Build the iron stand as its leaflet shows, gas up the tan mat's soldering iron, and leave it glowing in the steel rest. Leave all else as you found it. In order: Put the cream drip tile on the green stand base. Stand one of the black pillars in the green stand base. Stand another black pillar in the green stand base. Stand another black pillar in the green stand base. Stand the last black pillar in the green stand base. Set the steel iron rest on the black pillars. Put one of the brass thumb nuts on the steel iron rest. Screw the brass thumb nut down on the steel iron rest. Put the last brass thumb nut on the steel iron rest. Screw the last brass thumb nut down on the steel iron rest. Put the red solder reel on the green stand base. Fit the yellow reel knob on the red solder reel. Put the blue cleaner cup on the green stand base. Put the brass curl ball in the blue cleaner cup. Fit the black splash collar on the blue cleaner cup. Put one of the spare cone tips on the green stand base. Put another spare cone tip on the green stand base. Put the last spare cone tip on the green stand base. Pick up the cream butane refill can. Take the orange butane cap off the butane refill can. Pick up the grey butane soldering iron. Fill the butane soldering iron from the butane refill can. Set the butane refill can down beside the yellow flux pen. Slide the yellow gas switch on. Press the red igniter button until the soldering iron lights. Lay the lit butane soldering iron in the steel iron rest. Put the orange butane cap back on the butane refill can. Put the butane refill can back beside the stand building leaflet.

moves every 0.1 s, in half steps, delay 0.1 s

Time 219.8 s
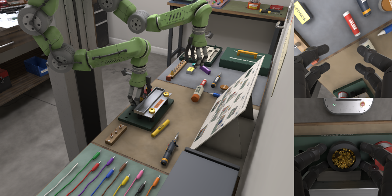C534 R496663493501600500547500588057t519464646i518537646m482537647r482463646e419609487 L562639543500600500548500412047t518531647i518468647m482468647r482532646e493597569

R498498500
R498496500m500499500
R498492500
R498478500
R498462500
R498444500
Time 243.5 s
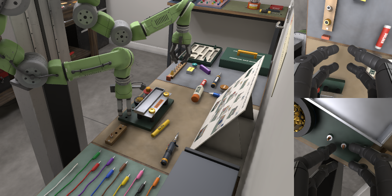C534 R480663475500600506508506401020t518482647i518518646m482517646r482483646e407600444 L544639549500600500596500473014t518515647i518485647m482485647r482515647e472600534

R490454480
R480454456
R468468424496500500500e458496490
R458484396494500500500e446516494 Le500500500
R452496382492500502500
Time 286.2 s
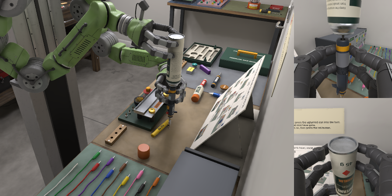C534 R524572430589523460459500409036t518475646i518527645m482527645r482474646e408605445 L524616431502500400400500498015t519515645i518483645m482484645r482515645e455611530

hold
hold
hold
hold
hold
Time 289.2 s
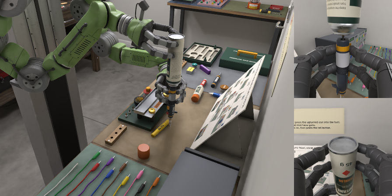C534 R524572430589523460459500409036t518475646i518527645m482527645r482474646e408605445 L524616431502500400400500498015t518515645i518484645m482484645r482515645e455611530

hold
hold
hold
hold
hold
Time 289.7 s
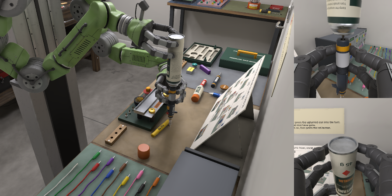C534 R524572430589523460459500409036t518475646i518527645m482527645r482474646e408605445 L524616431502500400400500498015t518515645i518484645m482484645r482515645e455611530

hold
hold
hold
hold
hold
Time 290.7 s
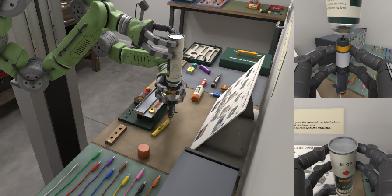C534 R524572430589523460459500409036t518475646i518527645m482527645r482474646e408605445 L524616431502500400400500498015t518515645i518484645m482484645r482515645e455611530

hold
hold
hold
hold
hold
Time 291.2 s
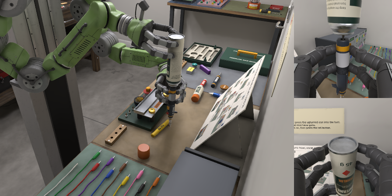C534 R524572430589523460459500409036t518475646i518527645m482527645r482474646e408605445 L524616431502500400400500498015t518515645i518484645m482484645r482515645e455611530

hold
hold
hold
hold
hold
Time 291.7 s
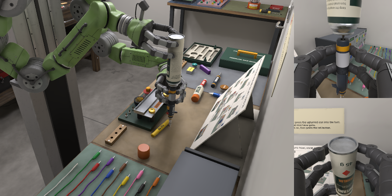C534 R524572430589523460459500409036t518475646i518527645m482527645r482474646e408605445 L524616431502500400400500498015t518515645i518484645m482484645r482515645e455611530

hold
hold
hold
hold
hold
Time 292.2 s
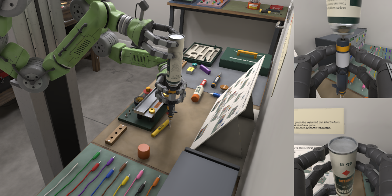C534 R524572430589523460459500409036t518475646i518527645m482527645r482474646e408605445 L524616431502500400400500498015t518515645i518484645m482484645r482515645e455611530

hold
hold
L498498502
L498506502
L496516502500500502500
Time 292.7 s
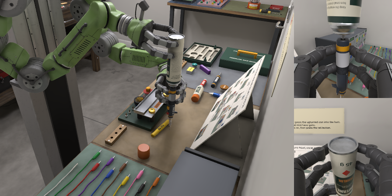C534 R524572430589523460459500409036t518475646i518527645m482527645r482474646e408605445 L524617431502500400400500498015t518515645i518484645m482484645r482515645e455611530

R496512500 L496524502500502506500
R492506492502502504500 L498526508502504518500
R486504482504508506500 L504524516504508532500
R478518466508522514500 L510516524504512550500
R472544454516538526500 L514504528504514564500
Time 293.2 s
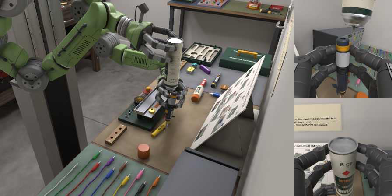C534 R521575426584530455453500412036t518475646i518527645m482528645r482474646e409604445 L525622433497501400403477503015t518515645i518484645m482484645r482515645e458611529

R468574450528558536500 L518498530506516572500
R470598450538572542500 L518498532506518576500
R474612458548580540500 L520496532506518578500
R480616466554582534500 L520496532506518578500
R486616478558582526500 L520496530506518576500
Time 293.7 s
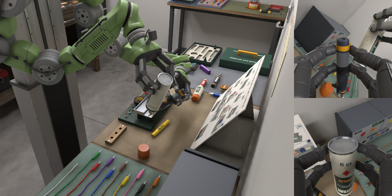C534 R513602414532571437410502456036t518475646i518527645m482528645r482474646e426596446 L530621442481498402440421513015t518515645i518484645m482484645r482515645e470608526

R492616488562580520500 L518496530504518576500
R498618502564580510500 L516496528504516572500
R504618516564580498500 L514496526506514566500
R508618528562580488500 L510496520504512550500i500549460m500549461r500453466
R512616538560578480500 L504496512502508532500
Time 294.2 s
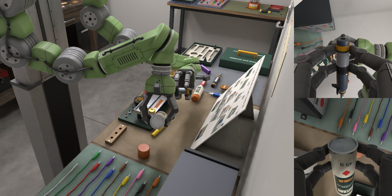C534 R513631415496596473402502522036t518475646i518527645m482527645r482474646e442593441 L535621448472488405494401514015t518515645i518484645m482484645r482515645e479606525

R514612546556576472500 L500496506
R514604548548568468500e454576490 L496496502500502504500
R510580540534552472500
R508552530522536478500 L496498500500500500500
R504522516512518486500
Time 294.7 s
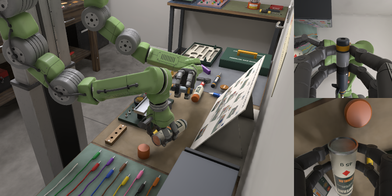C534 R518657427513598513432500573036t518475646i518527645m482527645r482474646e437611437 L535620449471486405504401514015t518515645i518484645m482484645r482515645e481606525

hold
hold
hold
R500508502500500498500
R502516504
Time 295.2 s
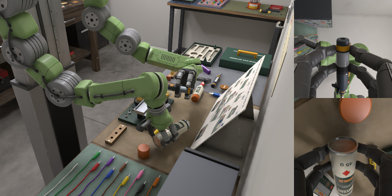C534 R519660428518597515435500576036t518475646i518527645m482527645r482474646e434613437 L535620449471486405504401513015t518515645i518484645m482484645r482515645e481606525

R502526506
R504530506500500498500
R504524506
R500514504
hold
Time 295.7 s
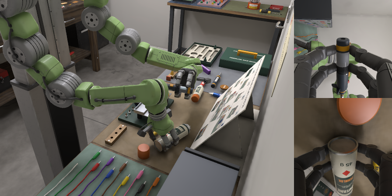C534 R520666429519597515435500576036t518475646i518527645m482527645r482474646e433614438 L535620449471486405504401513015t518515645i518484645m482484645r482515645e481606525

hold
R498498500
hold
R498500500t500529488i501458478m501457478r501542480
Rt500510497i500484496m500483496r500516496
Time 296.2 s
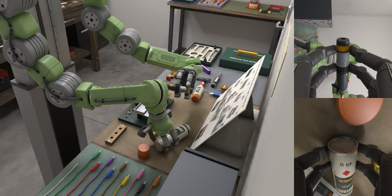C534 R520667429519597515435500576036t518475646i518527645m482528645r482474646e433615438 L535620449471486405504401513015t518515645i518484645m482484645r482515645e481606525

Rt500499500i500500501m500500501r500500501
Rt500499500i500501500m500501500r500499500
Rt500499500i500501500m500501500
Rt500499499i500501499m500501499r500499499
Rt500495500i500505500m500505500r500495500
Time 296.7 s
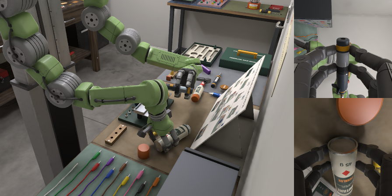C534 R520667429519597515436500576042t518471646i518529646m482530646r482471646e433615438 L535620449471486405504401513015t518515645i518484645m482484645r482515645e481606525

Rt500492500i500507500m500507500r500493500
Rm500505501
Rt500497500
Rr500499500
R498498500t501500501i500500501
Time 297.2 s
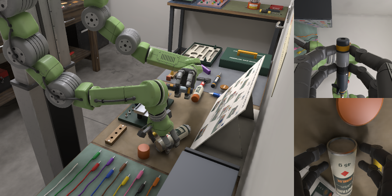C534 R520667429519597515436500576056t518464646i518536646m482536647r482464646e433615438 L535620449471486405504401513015t518515645i518484645m482484645r482515645e481606525

hold
hold
R498496500
R496486498
R492474496
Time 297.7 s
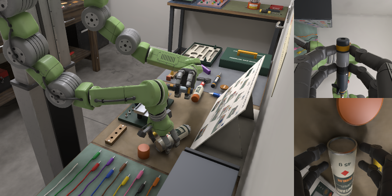C534 R520666429519597515435500576056t519464647i518536647m482536647r482464646e433615438 L535620449471486405504401513015t518515645i518484645m482484645r482515645e481606525

R490458490
R488446480496504498500
R488448458486508490500
R488460434474514484500
R490470412462520476500
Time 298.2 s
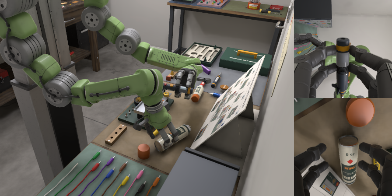C534 R517654420526597505440512579056t519464647i518536647m482536647r482464646e429614437 L535620449471486405504401514015t518515645i518484645m482484645r482515645e481606525

R494474398456524470500
R492466394452524464500
R492454398452522460500
R490438408454520458500
R488424418456518458500
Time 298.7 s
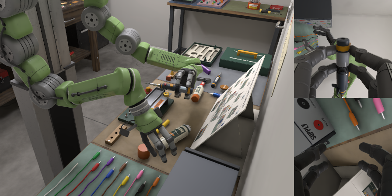C534 R516645395548581465464554576056t519464647i518536647m482536647r482464646e418618440 L535620449471486405504401513015t518515645i518484645m482484645r482515645e481606525

R486412430456514456500
R486406442458512456500
R488400456460508454500
R490396468460502456500
R490396480460498456500
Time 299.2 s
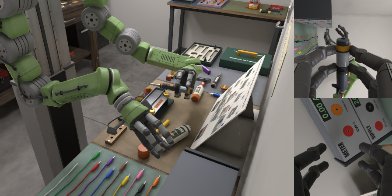C534 R514620378566540437499585552056t519464647i518536647m482536647r482464646e405620444 L535620449471486405504401513015t518515645i518484645m482484645r482515645e481606524

R492398492462494458500
R494404508466488460500
R498408520466484462500
R502422530468480466500
R504434538470476470500
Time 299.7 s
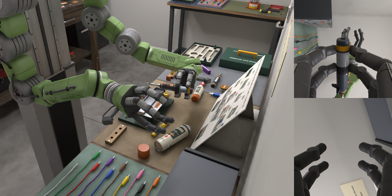C534 R513594379578494438527593525056t519464647i518536647m482536647r482464646e397621448 L535620449471486405504401513015t518515645i518484645m482484645r482515645e481606524

R506454536476478478500
R506472530484482484500
R506482526488484488500
R504486526488486490500
R504484528488486490500
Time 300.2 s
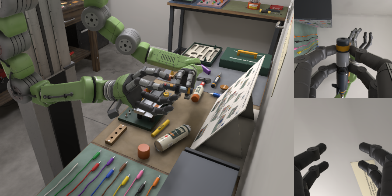C534 R515583388585471455539591514056t519464647i518536647m482536647r482464646e395619450 L535620449471486405504401513015t518515645i518484645m482484645r482515645e481606524

R508484540484478490500
R512488552482470490500
R518502566480464494500
R520514572480460496500
R520530576480456500500
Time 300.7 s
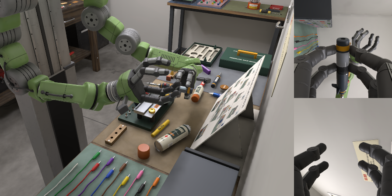C534 R519582401589460480542590511056t519464647i518536647m482536647r482464646e395612450 L535620449471486405504401514015t518515645i518484645m482484645r482515645e481606524

R520544578482452504500
R516558576484450510500
R512570574484450514500
R506580572486450518500
R500588570486450522500
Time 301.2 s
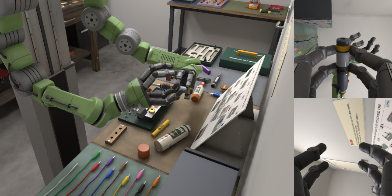C534 R524598424591469528529595513056t519464647i518536647m482536647r482464646e402612447 L535620449471486405504401513015t518515645i518484645m482484645r482515645e481606524

R492594562488452526500
R486594554488456528500
R484578540492464524500
R486556528494474516500
R492530516496484510500
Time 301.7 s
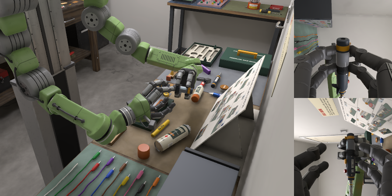C534 R521620437579489560505599512056t519464647i518536647m482536647r482464646e408613443 L535620449471486405504401513015t518515645i518484645m482484645r482515645e481606525

R496510506
hold
hold
hold
hold
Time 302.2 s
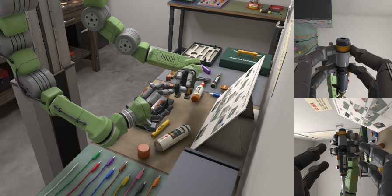C534 R521622438578492562502599511056t519464647i518536647m482536647r482464646e409613442 L535620449471486405504401513015t518515645i518484645m482484645r482515645e481606525

hold
hold
hold
hold
hold
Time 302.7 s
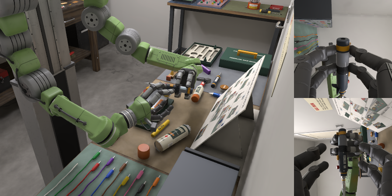C534 R521622438578492562502599511056t519464647i518536647m482536647r482464646e409613442 L535620449471486405504401513015t518515645i518484645m482484645r482515645e481606525

hold
hold
hold
hold
hold
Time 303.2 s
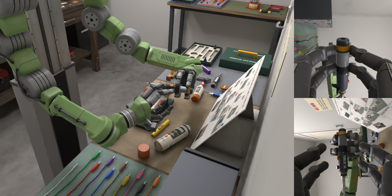C534 R521622438578492562502599511056t519464647i518536647m482536647r482464646e409613442 L535620449471486405504401513015t518515645i518484645m482484645r482515645e481606525

hold
hold
hold
R510502508t500501500i500499500m500499500r500501500
R524506514t500504499i500495499m500495499r500505499
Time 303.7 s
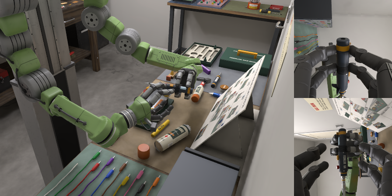C534 R521622438578492562502599511056t519464647i518536647m482536647r482464646e409613442 L535620449471486405504401513015t518515645i518484645m482484645r482515645e481606525

R534510520t500511498i500484497m500484497r500515498
R538514524498502500500t500503500i500495500m500495500r500504500
R528516524t500497501i500504501m500503501r500497501
R512518520
R498516518500500500500
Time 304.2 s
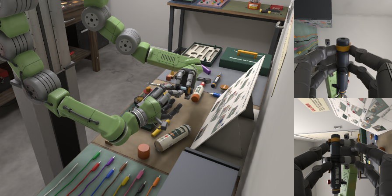C534 R529626444578492562502599510049t519467647i518532647m482532647r482468646e414614440 L535620449471486405504401513015t518515645i518484645m482484645r482515645e481606525

R492510518r500497501
R484506518
R480500516 Li501549460m501549461r501453467
R480492506r500502500
R484484496
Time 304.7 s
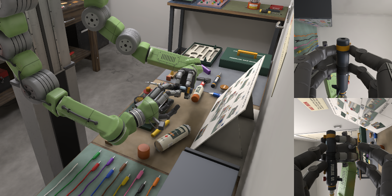C534 R527627446579491561502599511052t519466647i518534647m482533647r482464647e411614442 L535621450470486406504401514015t518515645i518484645m482484645r482515645e482606525

R482478496500498498500r500503500
R478476502506498496500 L500498496
R476480512518500492500
R478486518526500490500
R484494516530500490500
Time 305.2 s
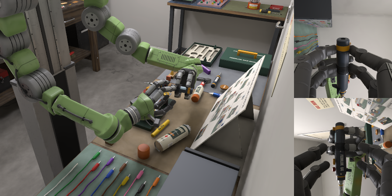C534 R522622447578482560506597522052t519466647i518534647m482533647r482467647e407614444 L535620449471486405504401513015t518515645i518484645m482484645r482515645e481606524

R492498512528500492500r500499500
R498500506516500494500
R500500502506500498500
hold
hold
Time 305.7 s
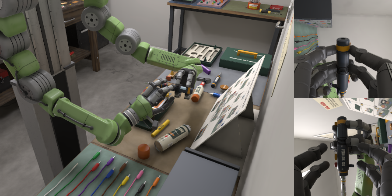C534 R522622448577471557509593535052t519466647i518534647m482533647r482466647e407615444 L535620449471486405504401513015t518515645i518484645m482484645r482515645e481606524

Rt500503500i500497500m500497500r500503500
Rt500509500i500491500m500491500r500509500
Rt500513500i500488500m500488500r500513500
Rt500513500i500488500m500488500r500513500
Rt500513500i500487500m500487500r500513500
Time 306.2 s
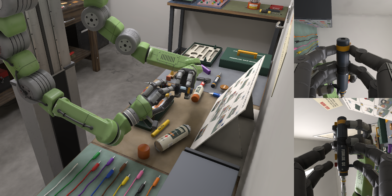C534 R522622448577471557509593535029t519478647i518523647m482524647r482476647e407615444 L535620449471486405504401513015t518515645i518484645m482484645r482515645e481606524

Rt500503498i500495498m500494498r500506498
Rt500512493i500480490m500477489r500524489
Rt500523485i500465478m500459475r500541475
Rt500531480i500458469m500450464r500550463
Rt500522486i500471479m500454467r500546467
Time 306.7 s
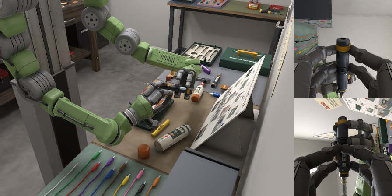C534 R522621448577471557510593535000t519493641i518503638m482517645r482483644e407615444 L535621449471486405504401514015t518515645i518484645m482484645r482515645e481606524

Rt499516490i500479486m500460474r500540475
Rt499510494i500487492m500467482r500532483
Rt500503497i500495497m500475488r500524489
Rt500497501i500504502m500484494r500516495
Rt500491503i500513505m500494498r500506498
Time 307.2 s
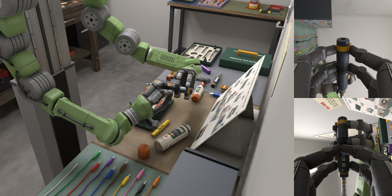C534 R522621448577471557510593535000t519491641i518503639m482518645r482482645e407615444 L535621449471485405504401514015t518515645i518484645m482484645r482515645e481606525

Rt500486505i500519507m500501501r500499501
R496500500t500495502i500507503m500491497r500510497
Rt500516492i500479488m500469484r500532484
Rt500532481i500459471m500453467r500548467
Rt500528482i500463472m500452465r500548465
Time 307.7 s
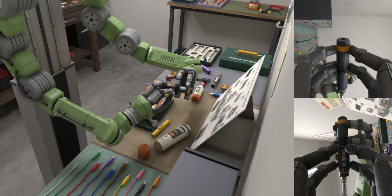C534 R522621448577471557510593535000t518492640i518504639m482518645r482483645e407615444 L535621449471486405504401514015t518515645i518484645m482484645r482515645e481606524

Rt500517489i500477484m500456470r500543471
Rt500511493i500485491m500463478r500536479
Rt500505497i500493497m500471485r500529486
Rt500499500i500501501m500479491r500520492
Rt500492503i500510505m500488496r500511497
